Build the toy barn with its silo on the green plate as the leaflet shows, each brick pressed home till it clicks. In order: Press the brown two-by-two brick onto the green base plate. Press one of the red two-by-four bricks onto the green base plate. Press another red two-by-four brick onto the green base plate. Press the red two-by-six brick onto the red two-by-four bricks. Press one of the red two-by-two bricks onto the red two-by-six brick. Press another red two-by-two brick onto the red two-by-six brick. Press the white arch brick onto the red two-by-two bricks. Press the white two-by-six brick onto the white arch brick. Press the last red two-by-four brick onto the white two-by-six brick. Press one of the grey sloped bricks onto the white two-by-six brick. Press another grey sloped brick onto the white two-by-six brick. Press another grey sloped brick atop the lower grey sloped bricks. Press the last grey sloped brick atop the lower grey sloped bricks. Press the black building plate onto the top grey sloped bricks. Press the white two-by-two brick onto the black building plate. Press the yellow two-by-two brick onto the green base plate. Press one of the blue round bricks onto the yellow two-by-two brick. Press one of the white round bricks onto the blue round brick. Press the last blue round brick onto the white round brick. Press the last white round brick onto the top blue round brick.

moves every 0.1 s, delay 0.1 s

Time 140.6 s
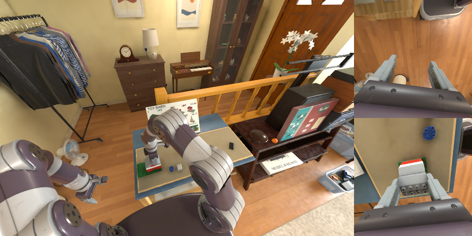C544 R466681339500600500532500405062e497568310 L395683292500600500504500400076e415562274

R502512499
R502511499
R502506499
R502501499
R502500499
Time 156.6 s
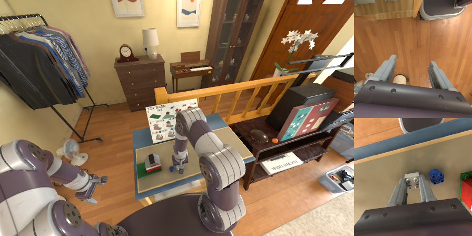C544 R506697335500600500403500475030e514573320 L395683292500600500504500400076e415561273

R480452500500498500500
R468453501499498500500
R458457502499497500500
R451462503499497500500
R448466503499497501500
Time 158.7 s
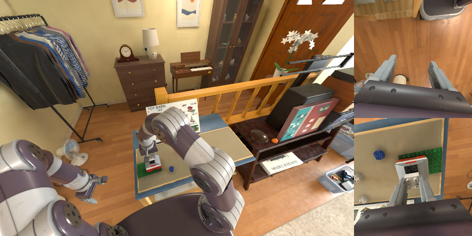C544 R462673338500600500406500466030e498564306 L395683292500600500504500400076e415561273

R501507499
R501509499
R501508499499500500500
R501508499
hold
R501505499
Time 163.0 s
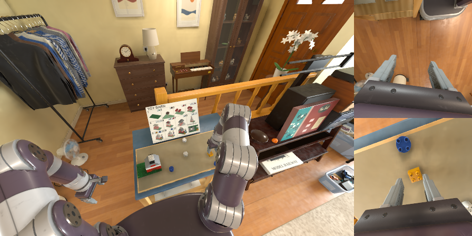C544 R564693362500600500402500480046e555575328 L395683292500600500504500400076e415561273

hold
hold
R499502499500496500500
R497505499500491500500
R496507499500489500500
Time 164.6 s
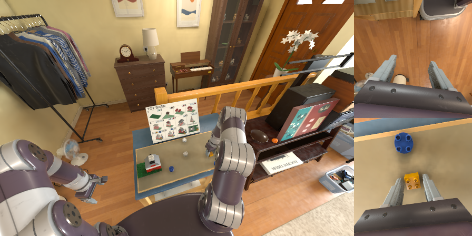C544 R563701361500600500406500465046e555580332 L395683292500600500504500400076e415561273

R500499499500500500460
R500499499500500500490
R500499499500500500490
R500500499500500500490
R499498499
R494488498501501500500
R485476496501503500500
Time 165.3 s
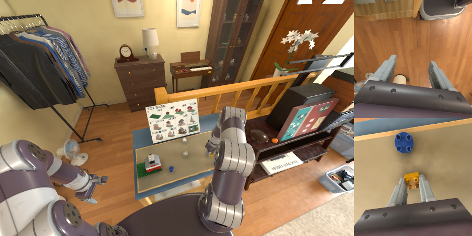C544 R562701361500600500406500465030e554579331 L395683292500600500504500400076e415561273

R468470493500508500500
R452470490499512500500
R442473489499515501500
R439475489500516501500
R438476488500518502500
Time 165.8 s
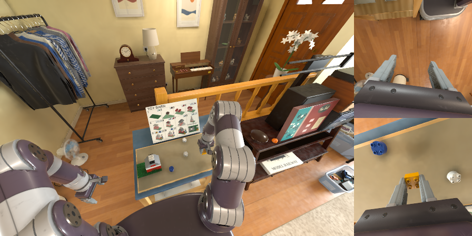C544 R545688358501600500402501480030e542568325 L395683292500600500504500400076e415562273

R438476488499519502500
R439475487499520502500
R439475488499521502500
R439476488500522502500
R439476489500522502500
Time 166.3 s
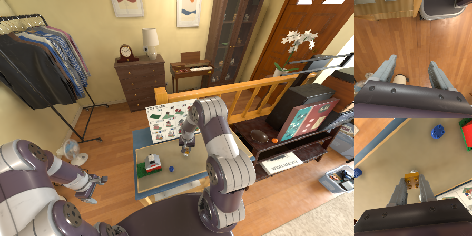C544 R510674351501600501402501518030e522558313 L395683292500600500504500400076e415561273

R439477488499522502500
R437478488499523502500
R437482488499523501500
R436487488499523501500
R436493488500522502500
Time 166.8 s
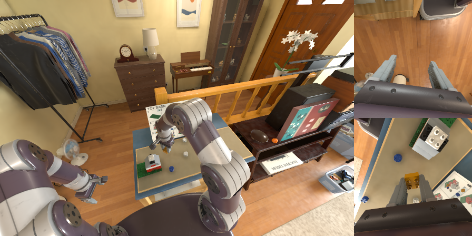C544 R482664346501600500414501552030e511556307 L395683292500600500504500400076e415561273

R436496488500521502500
R435499488500521502500
R436504488500521502500
R444520490500519502500
R457537492500518501500
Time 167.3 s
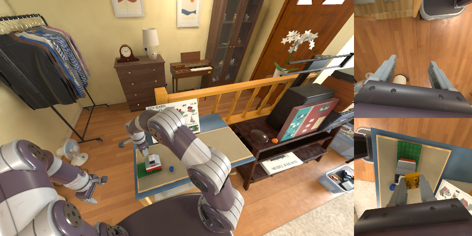C544 R449663339501600500440500580030e493565305 L395683292500600500504500400076e415561273

R475553495500517501500
R490560498500515502500
R499556499500511502500
R501545500501507502500
R501527500
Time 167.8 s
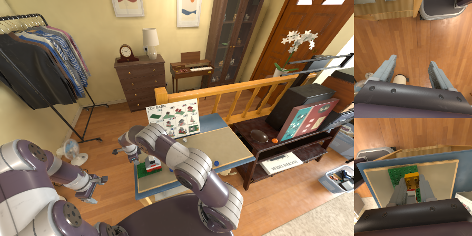C544 R437691337501600499465501594030e480587309 L396683292500600500504500400076e415561273

R501513500
R500504500
hold
hold
hold
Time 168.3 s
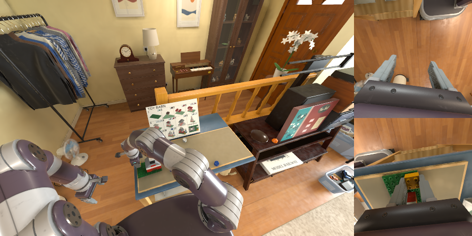C544 R437696337500600500466500594030e479590309 L395683292500600500504500400076e415561273

hold
hold
R502499499
hold
R502499499
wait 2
R502502500500501500500
R503506499
R503507499500501500500
R501506499
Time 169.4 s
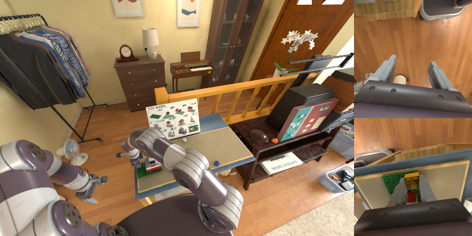C544 R437698337500600500467500594030e479591310 L395683292500600500504500400076e415561273

R501505500
R501507500
R501508500
R501509500
hold
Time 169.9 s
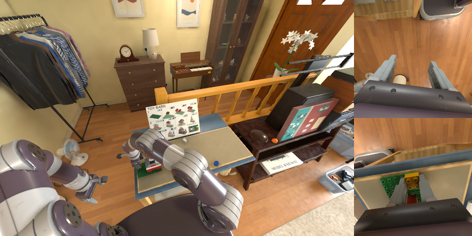C544 R437700337500600500467500595030e478593310 L395683292500600500504500400076e415562274

hold
R501504500
R501500500
hold
hold
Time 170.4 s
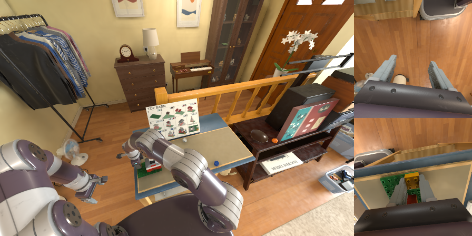C544 R437700337500600500468500595030e478593310 L395683292500600500504500400076e415562274

R502499499
hold
hold
R501499500500500500516
R501498500
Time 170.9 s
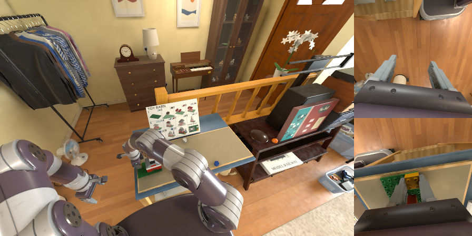C544 R437700337500600500468500595030e479592310 L396683292500600500504500400076e415561273

R501494500
R501489499
R501477499
R501463499
R502448499500501500500
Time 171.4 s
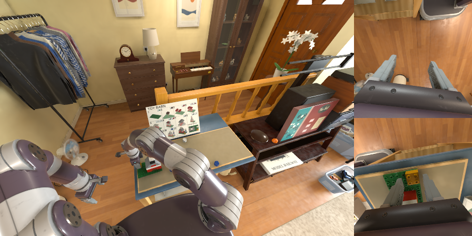C544 R437691337500600500468500595046e481586308 L396683292500600500504500400076e415561273

R506440499500502500500
R522443500
R539455500500502499500
R554474501499502499500
R564489502499502499500
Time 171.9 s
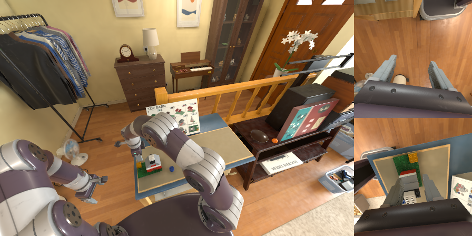C544 R451667338499600501471499596046e494565305 L395683292500600500504500400076e415561274

R568498501500502499500
R568500501500503499500
R567503501500503499500
R567506501500503499500
R567510501
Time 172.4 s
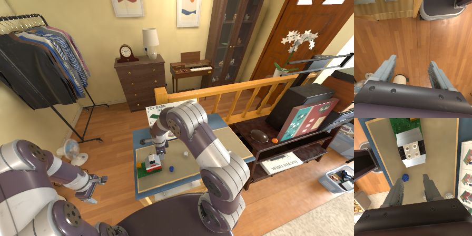C544 R485668339499600500475499597046e512555305 L395683292500600500504500400076e415561273

R567513501500502499500
R567515501500503498500
R566516501500503498500
R565517501500503499500
R566517501500503499500
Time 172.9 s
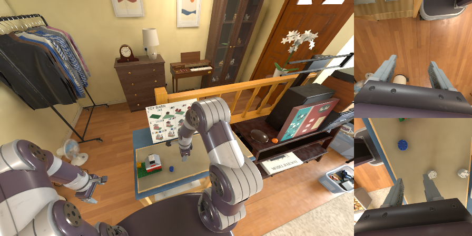C544 R514675341499600500479500598046e524555308 L395683292500600500504500400076e415562273

R566516501
R566516501500502498500
R566517501500502498500
R566517501500502498500
R565517500501502498500
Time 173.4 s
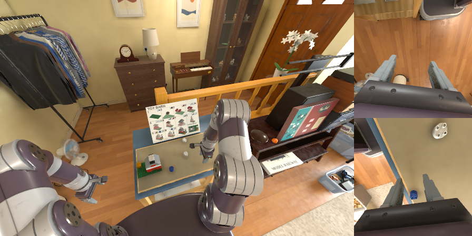C544 R550684343498600499483500599046e547562317 L395683292500600500504500400076e415562273

R561518500501502498500
R547519500
R532518500
R517512499
hold
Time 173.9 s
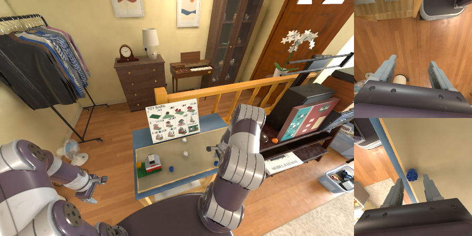C544 R571693343499600500485500599046e560569320 L395683292500600500504500400076e414562273

hold
hold
hold
hold
R499500500
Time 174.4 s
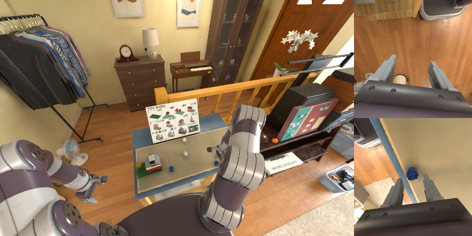C544 R571693343500600500485500599046e561570320 L395683292500600500504500400076e415562273

hold
hold
hold
R498504498
R496509497
R497514497
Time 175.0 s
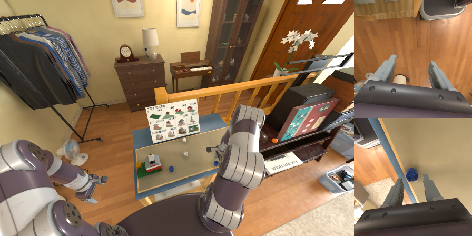C544 R570696343500600500485500599046e561572321 L395683292500600500504500400076e415562274

R498516498
R500512499500500500500
R500506499
R500502499
hold
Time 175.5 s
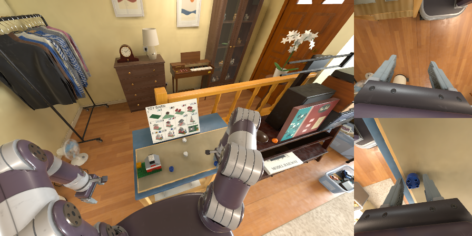C544 R570701343500600500485500599046e562576324 L395683292500600500504500400076e414561273

hold
hold
R500499500500500500460
R500499499500500500460
R500499499500500500468
hold
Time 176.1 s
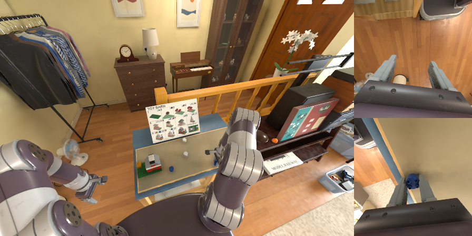C544 R570701343500600500485500599030e562576324 L395683292500600500504500400076e415562273

hold
hold
R497493499
R490482498
R476473496
R458470494500499500500
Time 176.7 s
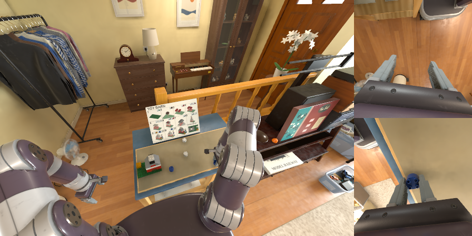C544 R565695342500600500485500599030e557571321 L395683292500600500504500400076e414562273

R445471492500498501500
R439474492
R438476492499498502500
R437476492499497502500
R437476491500497502500
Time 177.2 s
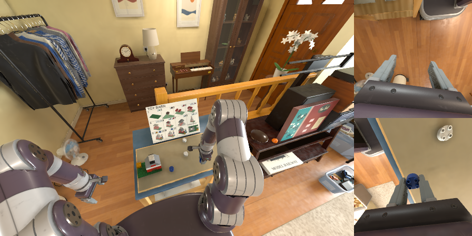C544 R536681338501600500482500598030e537558313 L395683292500600500504500400076e415562273

R437476491500497502500
R438476491
R438476492499498502500
R437477492499497502500
R437477491499497501500
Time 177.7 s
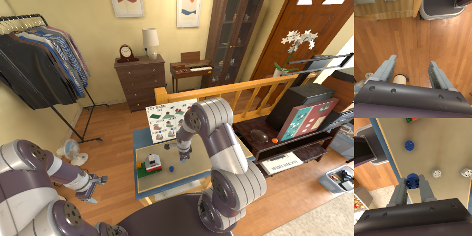C544 R507670335501600501478499598030e524553304 L395683292500600500504500400076e415562274

R436480491499497501500
R435484491
R434490491499498502500
R435495491499497502500
R434498492
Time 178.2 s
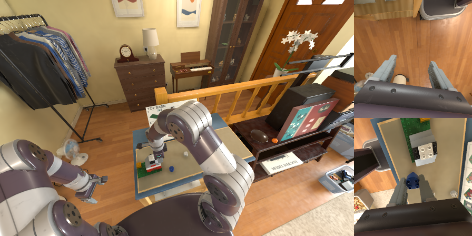C544 R474663330501600500474500596030e510552298 L395683292500600500504500400076e415562274

R434500492500498502500
R440511492500497502500
R449528493
R464545495500498501500
R482557498500498501500
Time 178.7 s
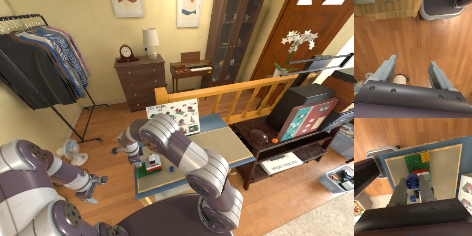C544 R443673326502600500469501595030e487568300 L395683292500600500504500400076e415561274

R495559499
R500552500501499502500
R501537500
R501520500
R502508499
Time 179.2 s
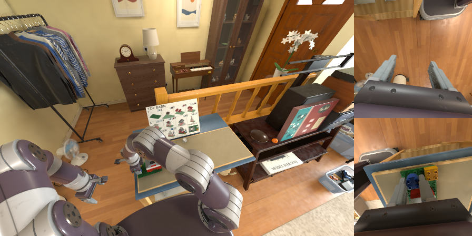C544 R441696326500600500468500595030e480584304 L396683292500600500504500400076e415561273

R501502499
hold
hold
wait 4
R502499500
hold
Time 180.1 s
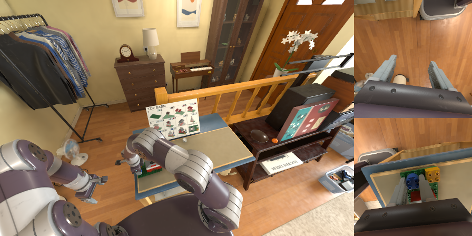C544 R441696326500600500468500595030e480584304 L395683292500600500504500400076e415561273

hold
hold
R501502499
R501506499
R501507499
R500506500
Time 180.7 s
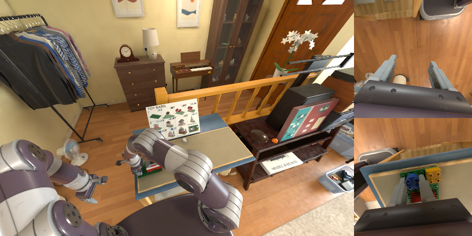C544 R442699326500600500468500595030e479586304 L395683292500600500504500400076e415561273

R500505500
R501506500
R501508500
R501509500499501500500
hold
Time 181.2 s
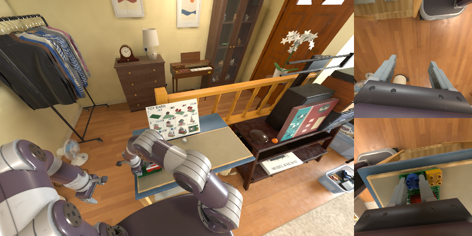C544 R441700326500600500468500595030e478587305 L395683292500600500504500400076e415562274

hold
R501504500
R501500500
hold
hold
